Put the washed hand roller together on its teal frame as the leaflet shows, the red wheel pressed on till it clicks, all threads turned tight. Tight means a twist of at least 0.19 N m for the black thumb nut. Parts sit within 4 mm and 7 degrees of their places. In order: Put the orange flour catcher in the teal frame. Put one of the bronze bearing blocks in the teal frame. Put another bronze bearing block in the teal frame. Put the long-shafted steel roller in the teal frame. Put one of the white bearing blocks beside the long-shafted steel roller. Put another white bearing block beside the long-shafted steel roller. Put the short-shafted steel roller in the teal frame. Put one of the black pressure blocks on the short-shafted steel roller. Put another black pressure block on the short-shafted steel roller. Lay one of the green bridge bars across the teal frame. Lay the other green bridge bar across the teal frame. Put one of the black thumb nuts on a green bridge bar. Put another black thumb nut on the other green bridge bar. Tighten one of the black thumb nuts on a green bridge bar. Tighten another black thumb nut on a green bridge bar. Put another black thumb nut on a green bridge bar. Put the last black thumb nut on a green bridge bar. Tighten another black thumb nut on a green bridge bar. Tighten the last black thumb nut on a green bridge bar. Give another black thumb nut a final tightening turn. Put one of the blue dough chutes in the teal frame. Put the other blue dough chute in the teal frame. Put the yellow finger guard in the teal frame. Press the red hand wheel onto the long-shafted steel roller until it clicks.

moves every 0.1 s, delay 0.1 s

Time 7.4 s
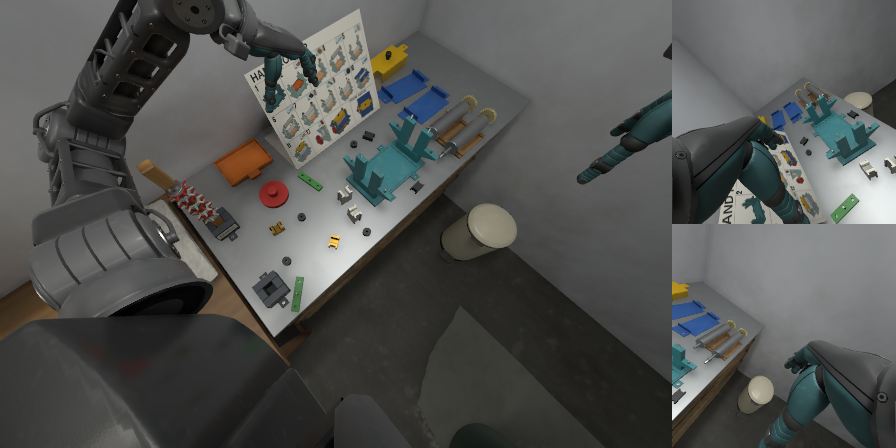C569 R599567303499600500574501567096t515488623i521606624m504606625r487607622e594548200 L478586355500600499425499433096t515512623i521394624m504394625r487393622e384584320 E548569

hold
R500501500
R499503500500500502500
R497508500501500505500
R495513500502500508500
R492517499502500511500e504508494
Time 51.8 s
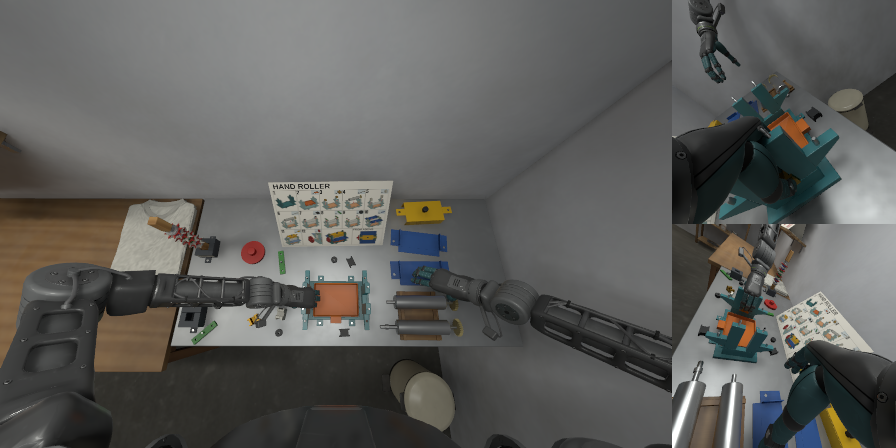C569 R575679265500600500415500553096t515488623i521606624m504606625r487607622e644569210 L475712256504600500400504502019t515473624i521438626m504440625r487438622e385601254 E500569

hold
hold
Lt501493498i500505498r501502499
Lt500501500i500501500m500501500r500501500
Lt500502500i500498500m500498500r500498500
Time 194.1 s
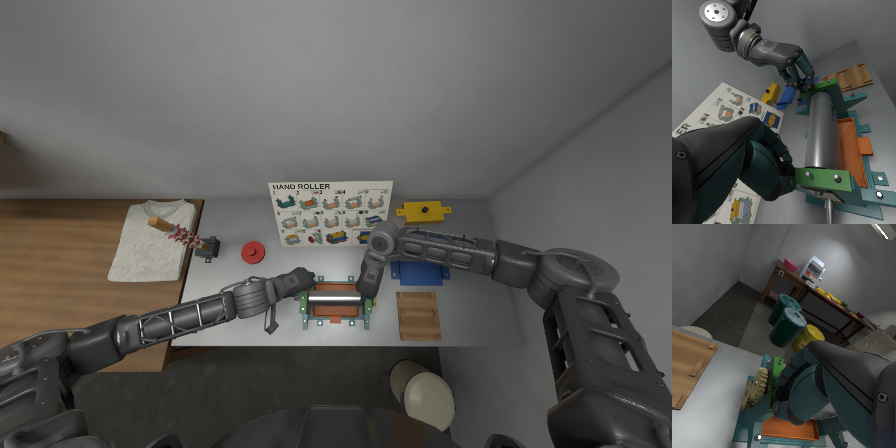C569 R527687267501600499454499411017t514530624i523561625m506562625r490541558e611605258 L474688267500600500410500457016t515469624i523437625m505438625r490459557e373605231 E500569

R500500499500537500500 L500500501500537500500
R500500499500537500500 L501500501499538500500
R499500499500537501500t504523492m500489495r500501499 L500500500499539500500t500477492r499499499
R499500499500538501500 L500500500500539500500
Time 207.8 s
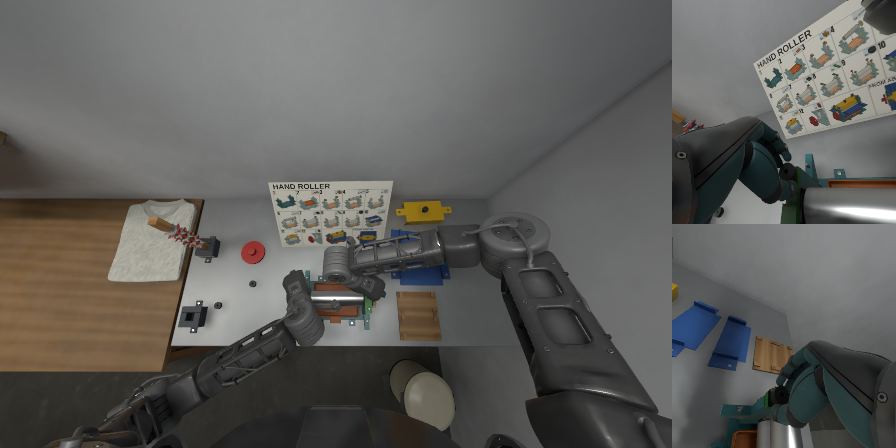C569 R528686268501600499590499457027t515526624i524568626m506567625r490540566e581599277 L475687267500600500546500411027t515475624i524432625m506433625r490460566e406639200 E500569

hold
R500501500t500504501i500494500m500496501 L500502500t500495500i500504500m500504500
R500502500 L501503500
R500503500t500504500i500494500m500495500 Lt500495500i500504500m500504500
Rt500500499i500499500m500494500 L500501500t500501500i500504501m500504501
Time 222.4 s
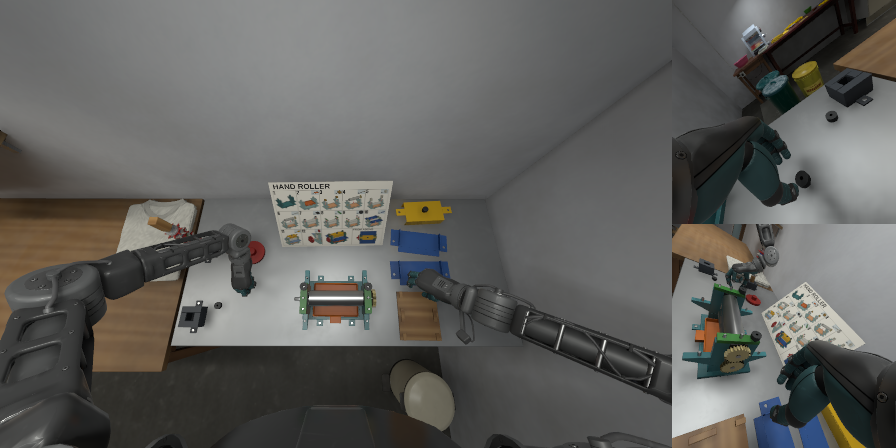C569 R566678265499600499426500567031t515524625i523570625m506570625r490541566e644575209 L419712274500600499499501600036t515478624i524428626m507428625r490460566e384601253 E500569

R516498498500489500500 L499505499
R514501498500493500500
R510503498500496500500
R505503499 L500500500
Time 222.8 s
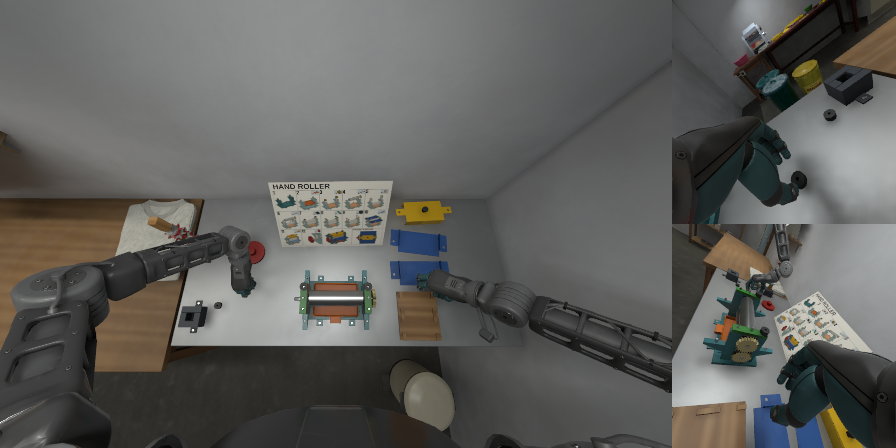C569 R573678264499600499416500555031t515524625i523570625m506570625r490541566e644568210 L419714274500600499499501600036t515478624i524428626m507428625r490460566e384602253 E500569

R502501499
hold
hold
L501514500
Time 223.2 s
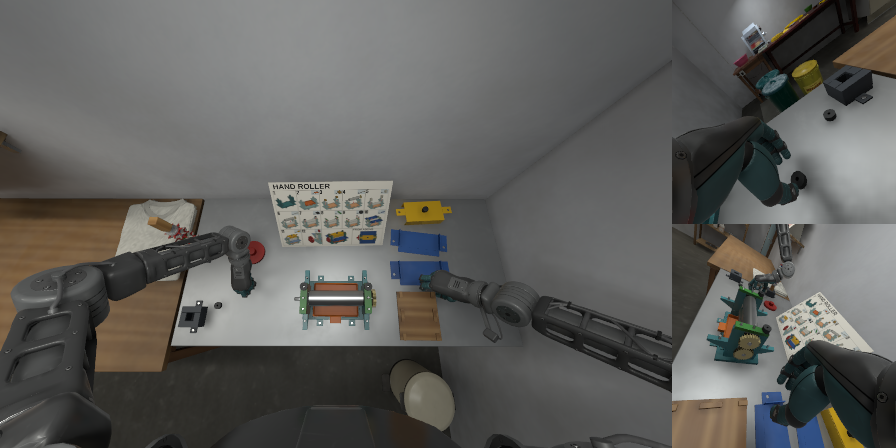C569 R574678264499600499416500554031t515524625i523570625m506570625r490541566e644568210 L419714274500600499499501600036t515478624i524428626m507428625r490460566e384602253 E500569

L502527499
L502529498
L501521500500500501500
L499511501
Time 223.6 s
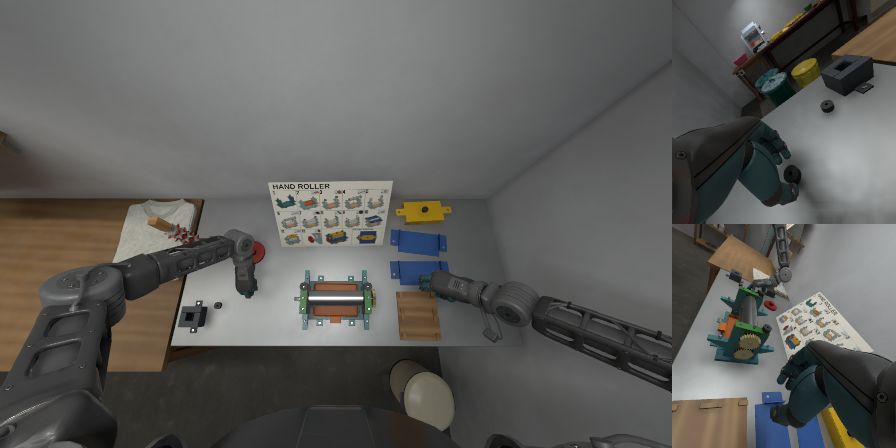C569 R574678263499600499416500554031t515524625i523570625m506570625r490541566e644568210 L419724274500600499499501600036t515478624i524428626m507428625r490460566e390609254 E500569

hold
hold
L500500500
Lt500496500i500506499m500504500
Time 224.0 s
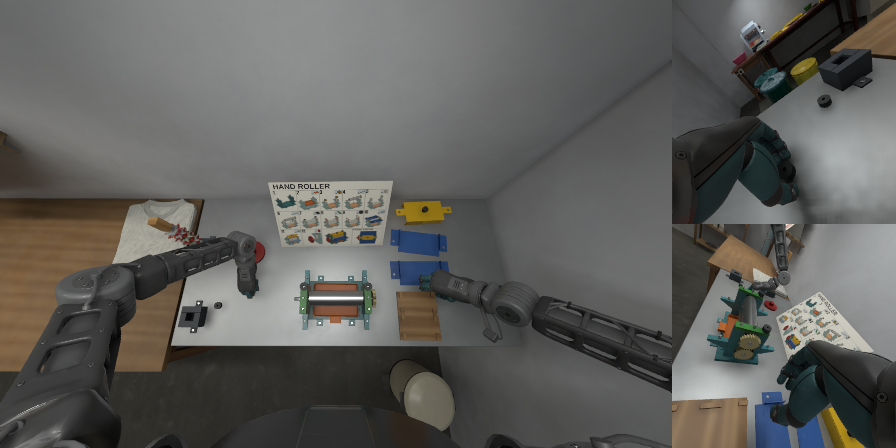C569 R574678263499600499416500554031t515524625i523570625m506570625r490541566e644568210 L419726274500600499499501600036t515478624i524428626m507428625r490460566e391609254 E500569

hold
Li500505500m500504500
Lt499497500i500503500m500504500
Lt499497500i500504500m500504500
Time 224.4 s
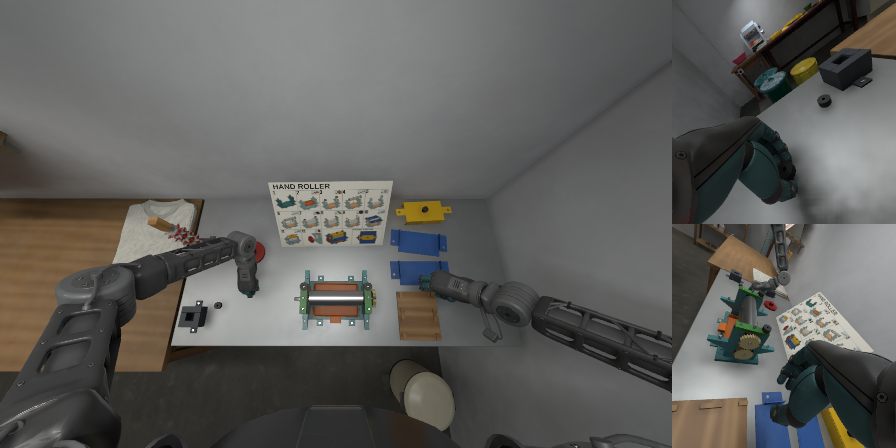C569 R574678263499600499416500554031t515524625i523570625m506570625r490541566e644568210 L419726274500600499499501600027t516475624i524433625m507432625r490460566e391609254 E500569

Lt500497500i500504500m500504500
Lt500496500i500504500m500504500
Lt500499500i500504500m500504500
Li500501500m499500500
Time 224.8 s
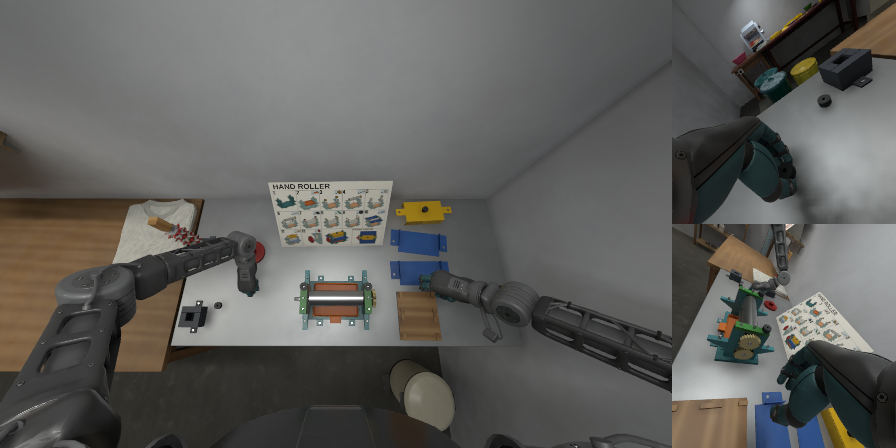C569 R574678263499600499416500554031t515524625i523570625m506570625r490541566e644568210 L419726274500600499499501600020t515472624i524437625m507437625r490460566e391609254 E500569

Lt501494498i499502499m500502499
Lt501488497i499504498m500503498r500500497
Lt501485496i499506498m500506498
L500498500r500500497
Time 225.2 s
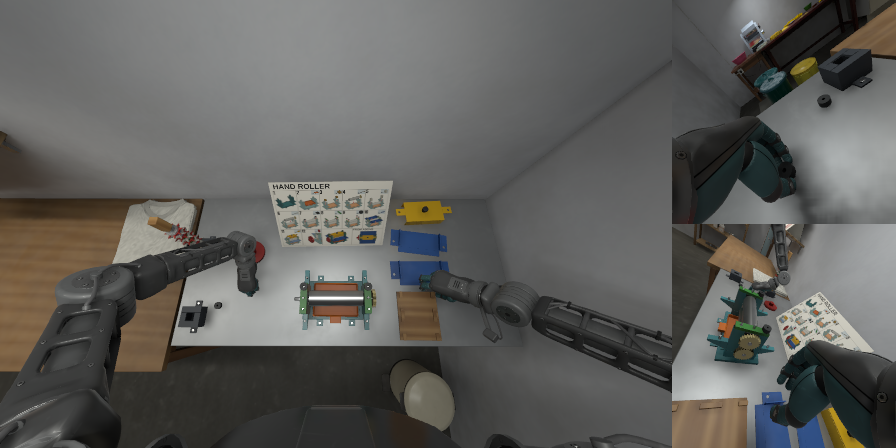C569 R574678263499600499416500554031t515524625i523570625m506570625r490541566e644568210 L419726274500600499499501600018t515471624i524438625m506437625r490460564e391609254 E500569

L501487500i499507499r500500497
L503474499t501488497i499507498m500507497
L511462494r500500497e479476498
L521455488500498500500r500499497e479474497
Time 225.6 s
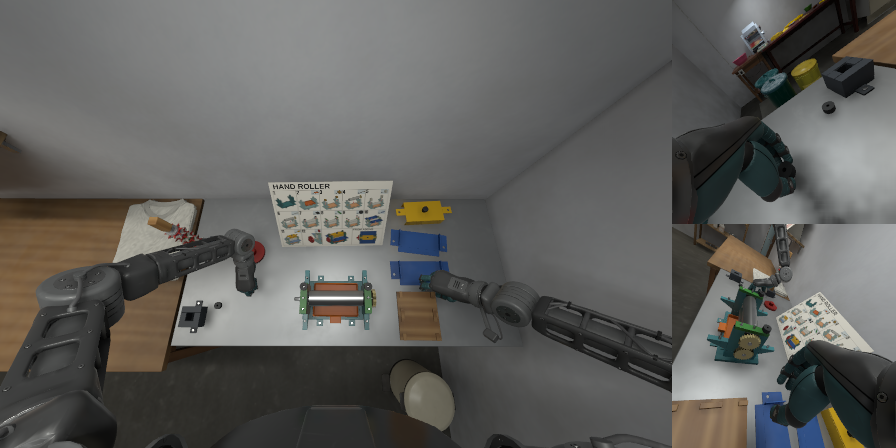C569 R574678263499600499416500554031t515524625i523570625m506570625r490541566e644568210 L420718273499600499499501600017t515470624i524438625m506437625r490460561e388606253 E500569

L532453484500491500500e480478493
L539455481500482500500e483483491
L545460479499474499500t501487496r500499498e485487490
L548463480500469499500
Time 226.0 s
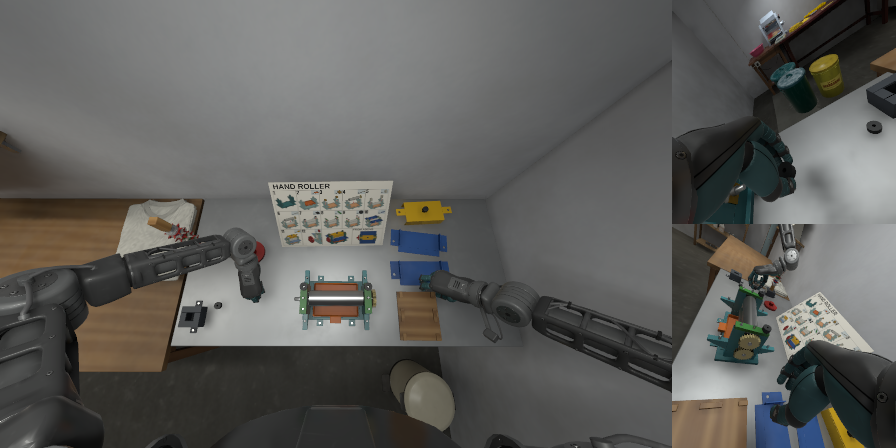C569 R574678263499600499416500554031t515524625i523570625m506570625r490541566e644568210 L434699266499600500482500598017t515471624i524438625m507438625r490459558e380597251 E500569

L551467481500468499500
L553470480499468499500r500499499
L556473481499467499500
L557476483500467500500
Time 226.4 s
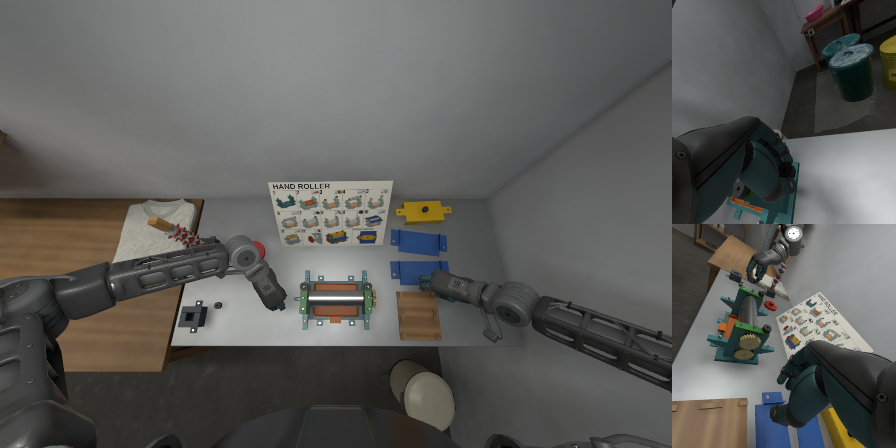C569 R574678263499600499416500554031t515524625i523570625m506570625r490541566e644568210 L459684258500600500435500576017t515471624i524438625m507437625r490457556e375594246 E500569

L559480484500467499500e506506505
L561483486500468499500
R500500500 L561486487500468499500e518525505
L562490489500469499500e523537500
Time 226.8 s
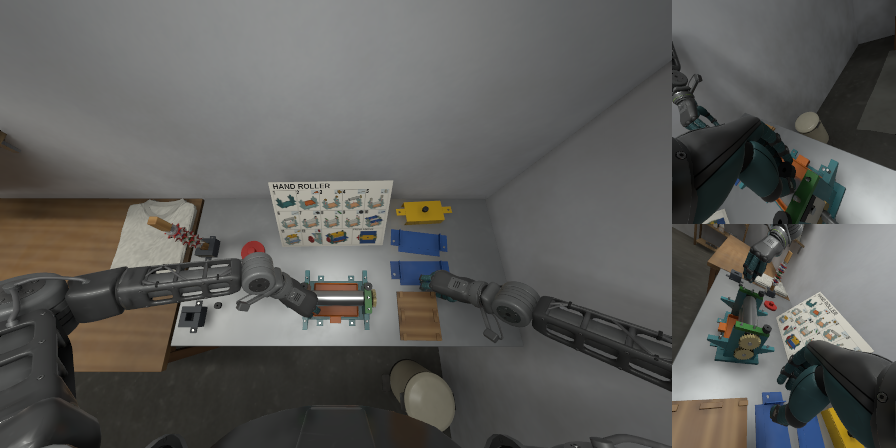C569 R574678263499600499416500554031t515524625i523570625m506570625r490541566e644568210 L480677252499600500411500545017t515471624i524438625m507437625r490457556e377596248 E500569

L563495491500469499500
L564499495500471499500
L565505499500480499500
L563511501501490499500
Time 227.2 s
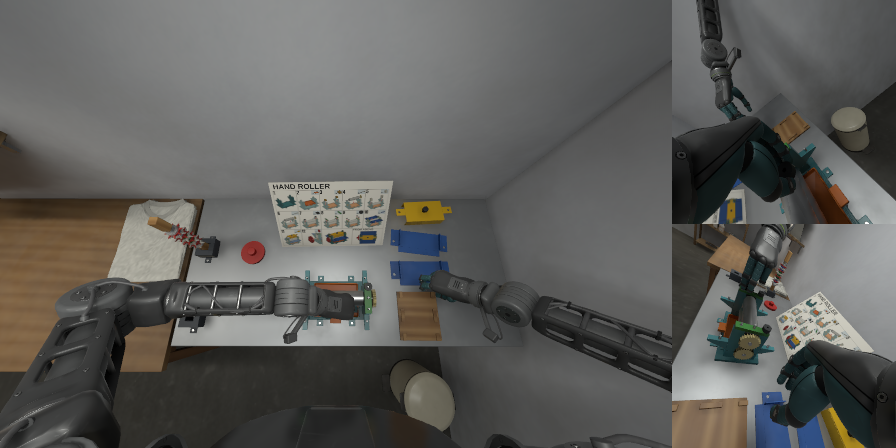C569 R574678263499600499416500554031t515524625i523570625m506570625r490541566e644568210 L506675249500600499400500505017t515471624i524438625m507437625r490457556e390613249 E500569

L552514504501496500500
L538515505
L520516504
L507514501
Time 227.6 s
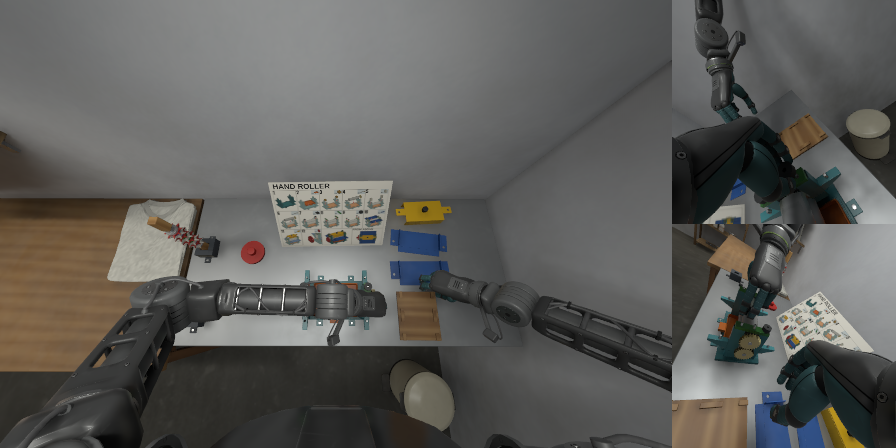C569 R574678263499600499416500554031t515524625i523570625m506570625r490541566e644568210 L527682250500600499400500500017t515471624i524438625m507437625r490457556e412626252 E500569

L500509500
hold
hold
hold
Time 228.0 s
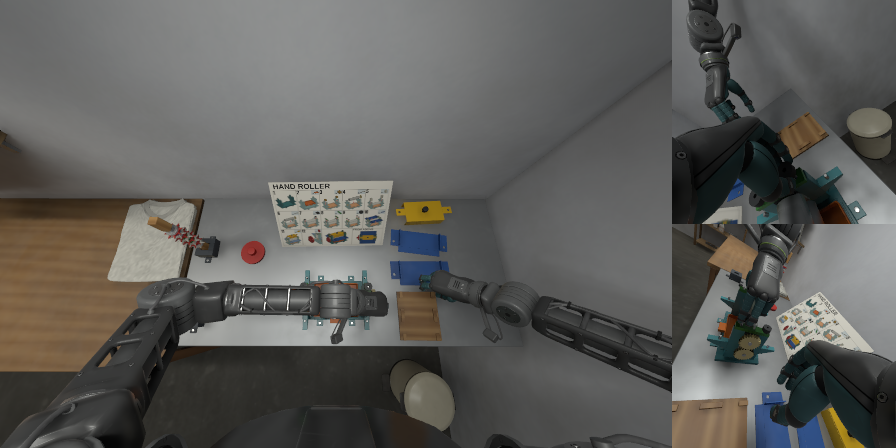C569 R574678263499600499416500554031t515524625i523570625m506570625r490541566e644568210 L527684251500600499400500500017t515471624i524438625m507437625r490457556e413627251 E500569

hold
L500504500
L501507500
L501509500499500500500
L501508500
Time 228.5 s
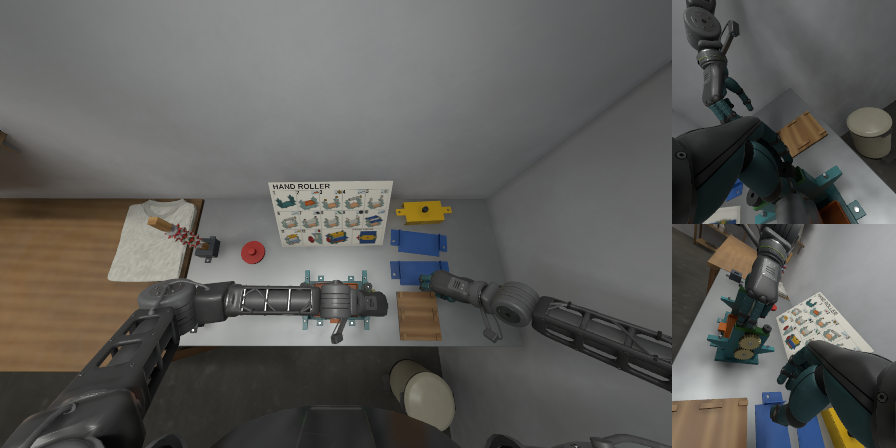C569 R574678263499600499416500554031t515524625i523570625m506570625r490541566e644568210 L527686251500600499400500500017t515471624i524438625m507437625r490457556e413627251 E500569

L501505500
L500502500
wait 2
Lt501493498i499503499m500503499
Lt500501500i500501500m500501500
Lt500502500i500498500m500498500
Lt500504500i500496500m500496500
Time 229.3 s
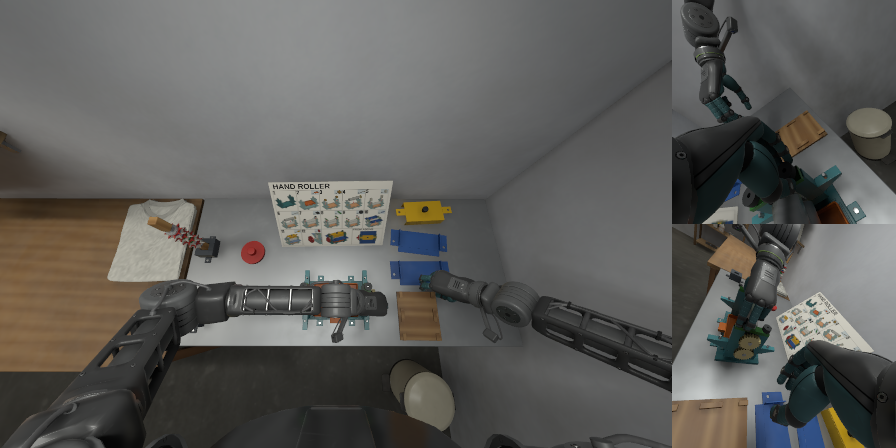C569 R574678263499600499416500554031t515524625i523570625m506570625r490541566e644568210 L527687250501600499400501500019t515472624i524438625m507437625r490457556e413627251 E500569

Lt500507500i500490500m500491500r500501502
Lt500506500i500490500m500491500r500501505
Lt500503500i500494500m500495500r500501505
Lr500501506
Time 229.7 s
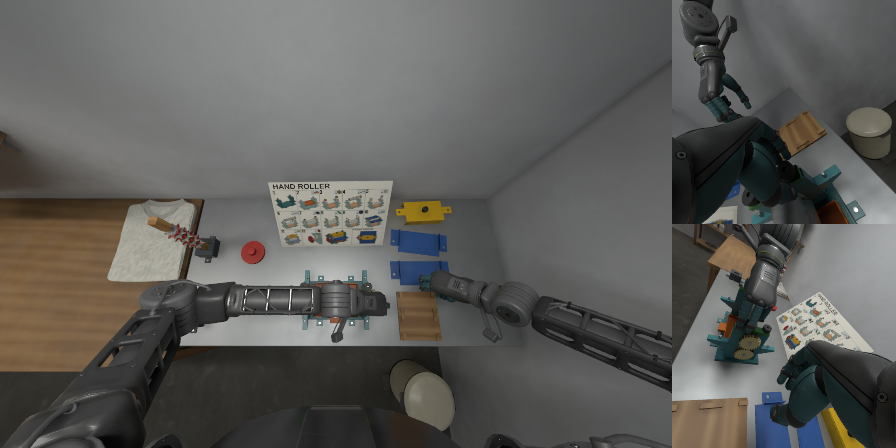C569 R574678263499600499416500554031t515524625i523570625m506570625r490541566e644568210 L527688250500600499400500500035t515479624i524428625m507428625r490458559e413628250 E500569

Lr500501505
Lr500501504
hold
L500499500
L499493500r500500501
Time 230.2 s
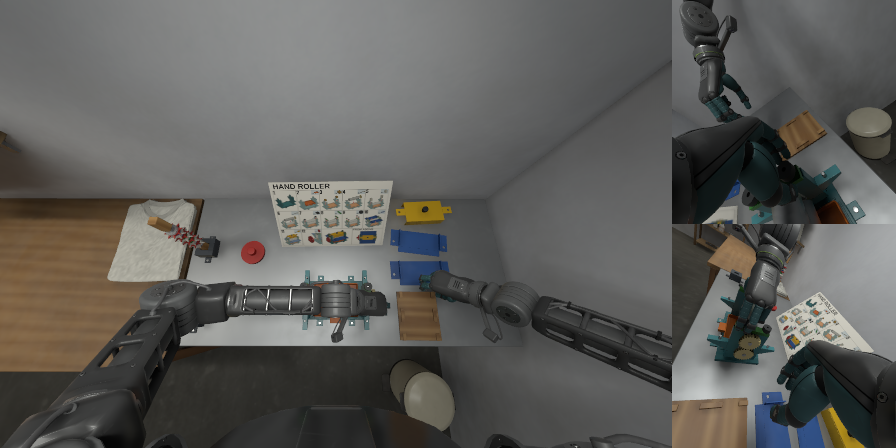C569 R574678263499600499416500554031t515524625i523570625m506570625r490541566e644568210 L527688250500600499400500500036t515479624i524427625m507428625r490460565e413627250 E500569

L498482500
L489475499
L476474498
L459479497
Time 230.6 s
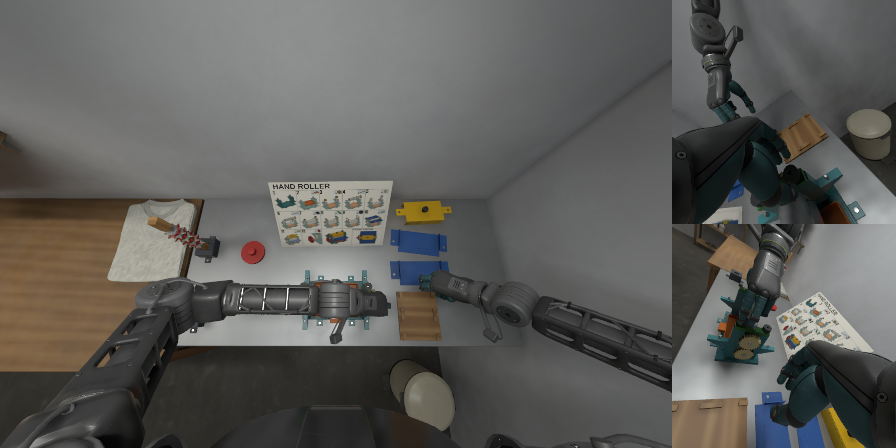C569 R574678263499600499416500554031t515524625i523570625m506570625r490541566e644568210 L525681250500600499400500500036t515479624i524427625m507428625r490460566e411626251 E500569

L445486496e447474488
L436494496500495500500e439470476
L432501496500487500500
L432506496500479500500
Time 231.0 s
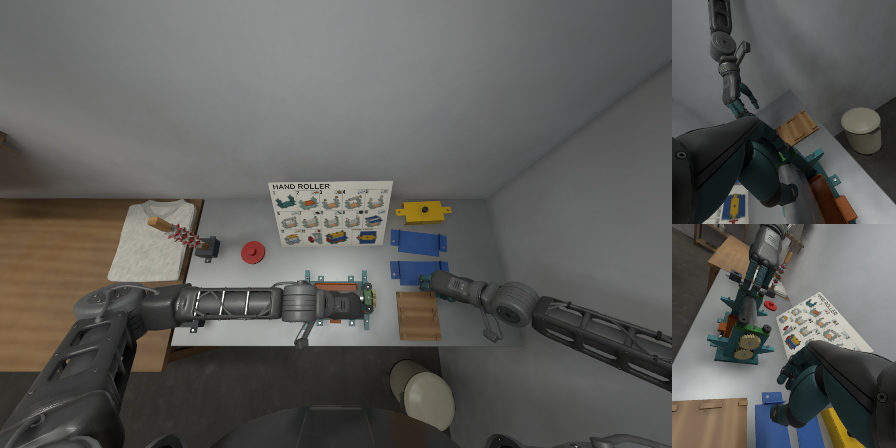C569 R574678263499600499416500554031t515524625i523570625m506570625r490541566e644568210 L504675249501600499400501497036t515479624i524427625m507428625r490460566e390616246 E500569

L433509497500473501500
L433511498500470501500
L434513498500469500500
L434515499500468500500
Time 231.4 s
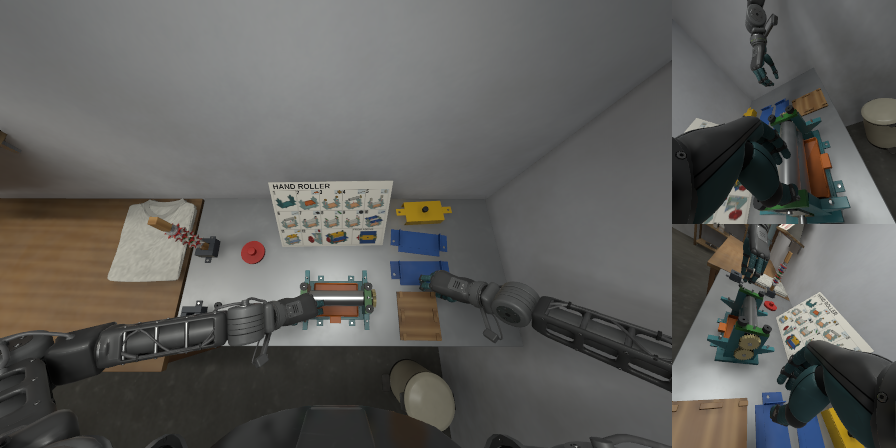C569 R574678263499600499416500554031t515524625i523570625m506570625r490541566e644568210 L476678248500600499408500462036t515479624i524427625m507428625r490460566e369602223 E500569

L435517500500468500500
L435518501500468501500
L436520501501468501500
L437521502501468500500
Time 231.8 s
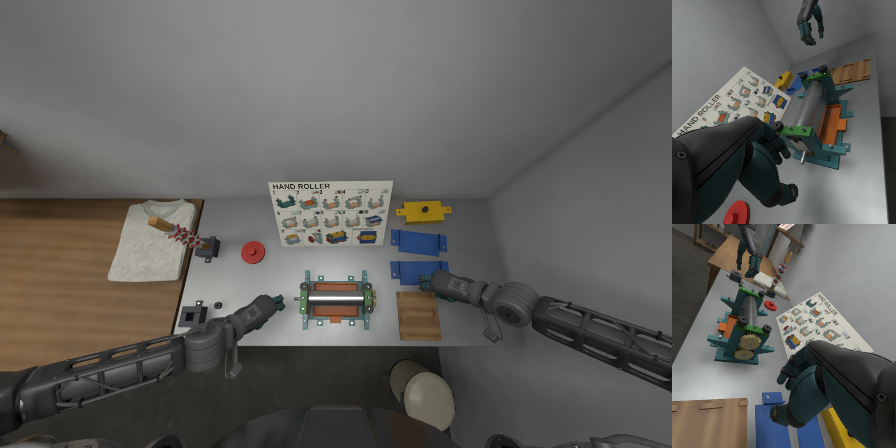C569 R574678263499600499416500554031t515524625i523570625m506570625r490541566e644568210 L449685247500600499434499425036t515479624i524427625m507428625r490460566e360585209 E500569

L437523503500468500500
L438524504500468500500
L439525505501468500500
L441528506501468500500
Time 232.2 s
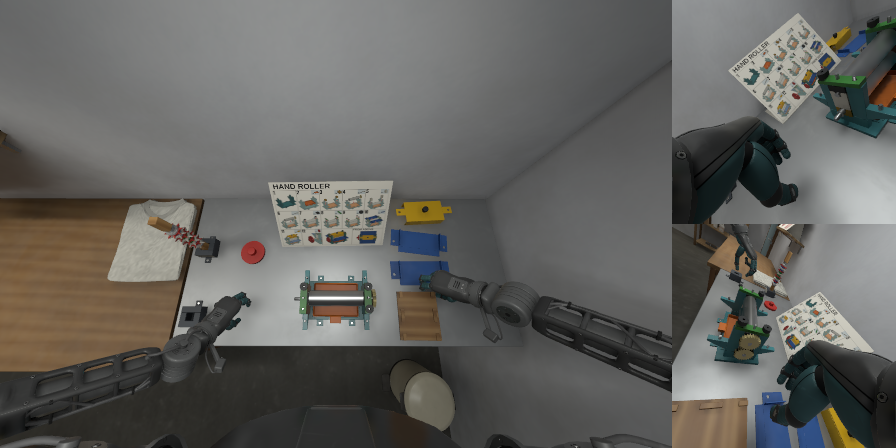C569 R574678263499600499416500554031t515524625i523570625m506570625r490541566e644568210 L422694248500600499474499403036t515479624i524427625m507428625r490460566e358577206 E500569

L441530508500468500500
L446530509500473500500
L454529510500482501500
L468524508500490501500e503514503
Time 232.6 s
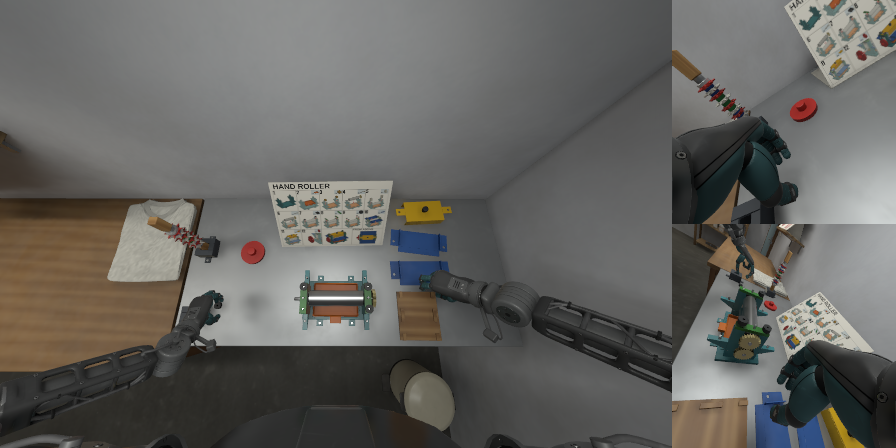C569 R574678263499600499416500554031t515524625i523570625m506570625r490541566e644568210 L395708252500600500521500402036t515479624i524427625m507428625r490460566e359583206 E500569

L483518505
L494510502500499500500
L500505499
hold
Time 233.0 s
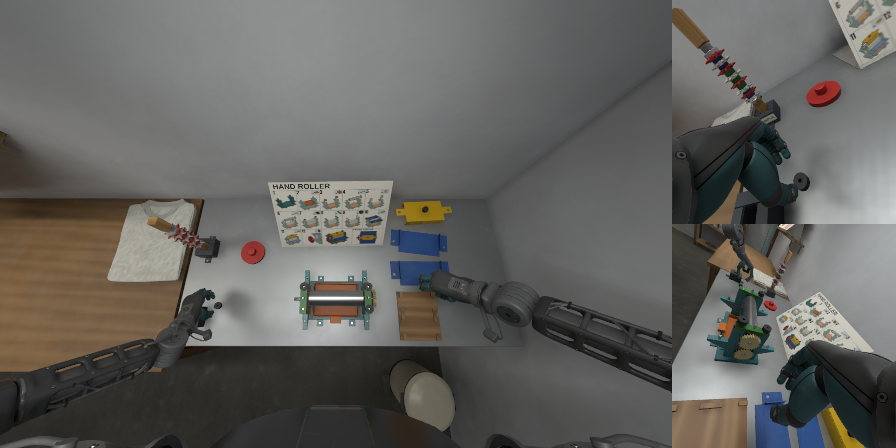C569 R574678263499600499416500554031t515524625i523570625m506570625r490541566e644568210 L388714253500600500527500404036t515479624i524427625m507428625r490460566e360586206 E500569

hold
hold
L501514500
L502526499
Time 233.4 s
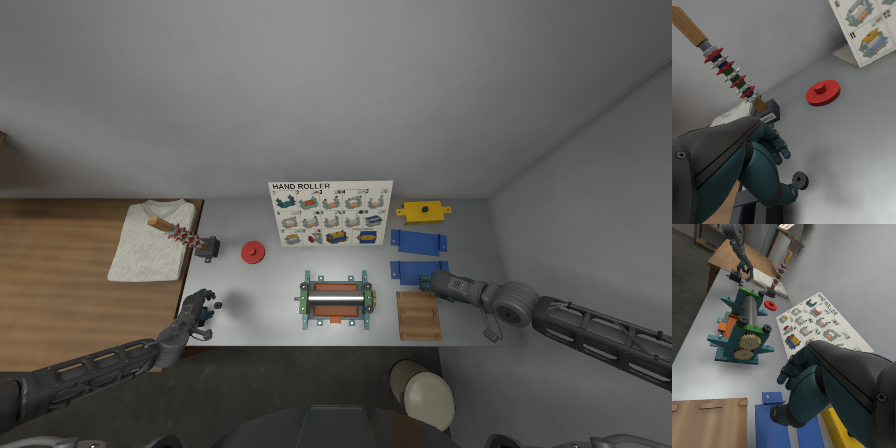C569 R574678263499600499416500554031t515524625i523570625m506570625r490541566e644568210 L389715253500600500527500404036t515479624i524427625m507428625r490460566e360586206 E500569

L503529499
L501521499
L499511500
hold
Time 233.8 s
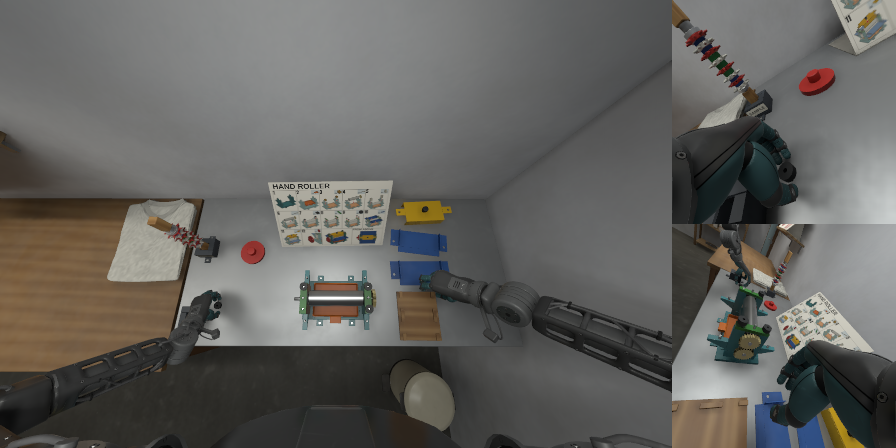C569 R574678263499600499416500554031t515524625i523570625m506570625r490541566e644568210 L389725253500600500527500404036t515479624i524427625m507428625r490460566e363595206 E500569

hold
L500500500
Rt500499500 Lt500496500i500504500m500504500
hold
Li500504500
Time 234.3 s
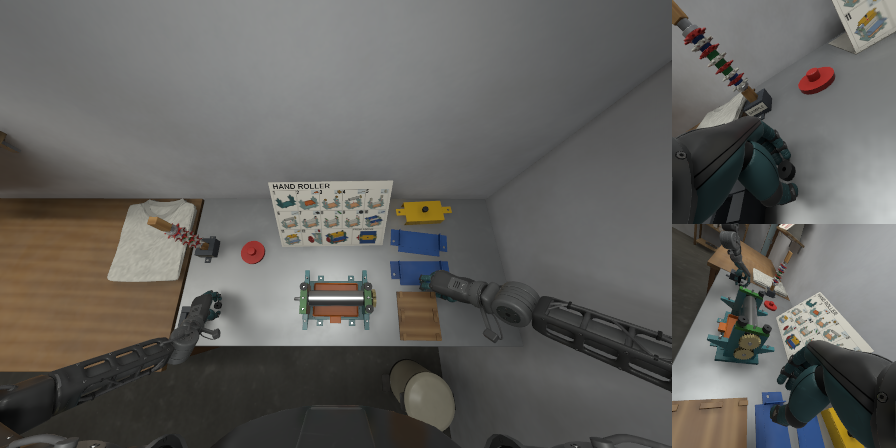C569 R574678263499600499416500554031t515524625i523570625m506570625r490541566e644568210 L389725253500600500527500404032t515477624i524429625m507430625r490460566e364596206 E500569

Lt500497500i500504500m500504500
Lt500497500i500504500
Li500504500m500504500
Lt500497500i500504500m500504500
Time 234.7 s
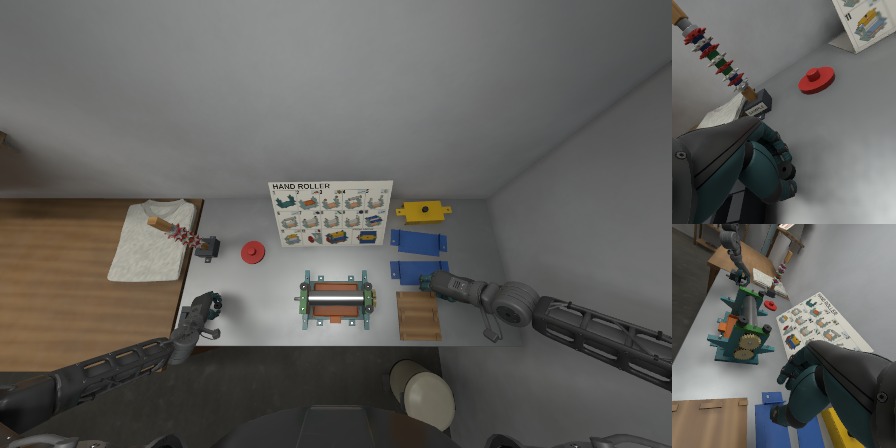C569 R574678263499600499416500554032t515523625i523570625m506570625r490541566e644568210 L389725253500600500527500404024t515473624i524434625m507434625r490460566e364596206 E500569

Lt500497500i500504500m500504500
Lt500501500i500504500m500499500
Lt501500500i499500500m499500500
Lt501494499i499501499m500502499r500500499
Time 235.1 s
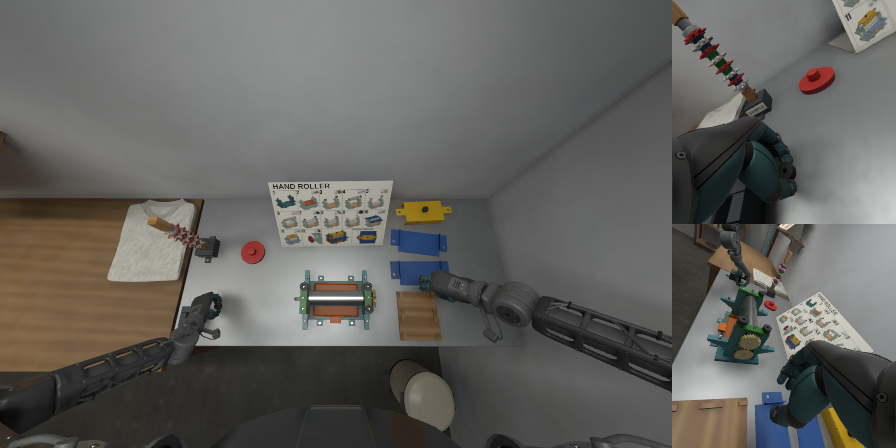C569 R574678263499600499416500554032t515523625i523570625m506570625r490541566e644568210 L389725253500600500527500404021t515473624i524438625m507436625r490460566e364596206 E500569

Lt501488498i499503499m500505499r500500497
R500499500500499500500 L501499500t500492498i500503499m500504499
R500490500500495500500 L503491500t500492498i500504499r500500497
R499482500500488500500 L508482499t500492498i499505499m500505498r500500497
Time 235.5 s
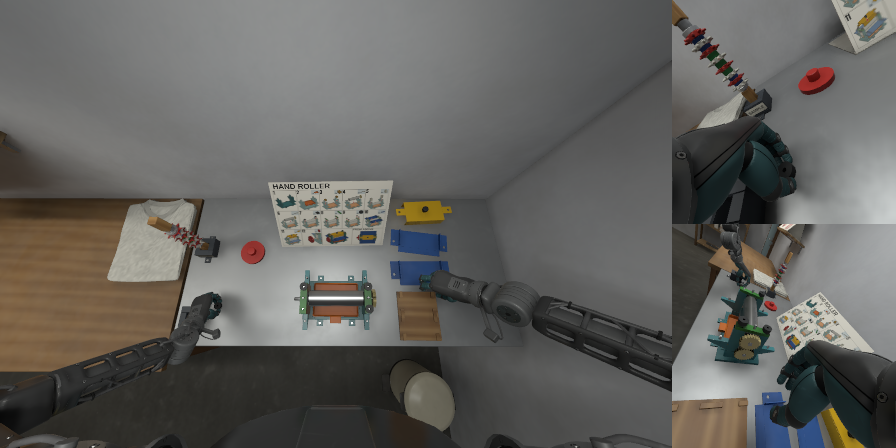C569 R574677263499600499414500551032t515523625i523570625m506570625r490541566e644566210 L390724253500600500527500404018t515471624i524437625m506437625r490460563e363595206 E500569

R495480499500480500500 L523478497t500491498i499506499m500506498r500500497
R491482498500474500500 L539478494t501490498r500500497
R488486497500469500500 L553477492m499506498r500500497
R484490497500467500500 L559475492t501489497
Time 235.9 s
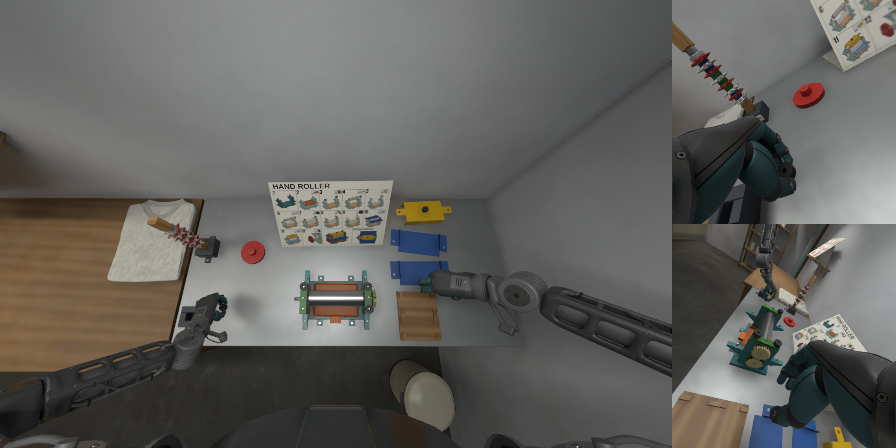C569 R571669262500600499402500519032t515523625i523570625m506570625r490541566e644566211 L404714251500600500527500404018t515471624i524439625m506437625r490459559e362592206 E500569

R481494496500466500500 L562473494500498500500r500499498
R481496495500466500500 L563472495500495500500t501487496i499506498m500506497r500499498e510523502
R481498495500466500500 L563471496500492500500t501486496m500507497
R481499496500466500500 L563471497500489500500r500499499
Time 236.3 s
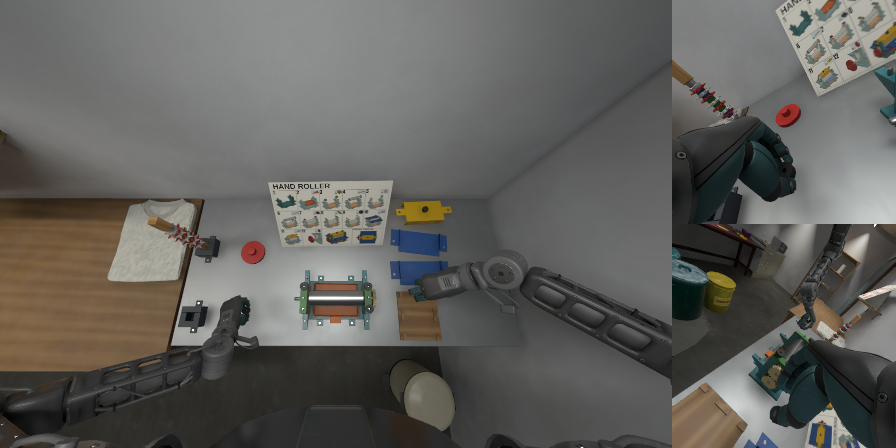C569 R564667261499600499403499476032t515523625i523570625m506570625r490541566e643579212 L427704249500600500531500405017t515471624i524439625m506438625r490459557e365599205 E500569

R481500495500466500500 L562471498500488500500
R481500494499466500500e480542523 L562470500500488500500r500499499e537551501
R481501494499466499500e477537527 L561469501500490500500e544551505
R480501495500466499500 L561469503500493500500e550548507
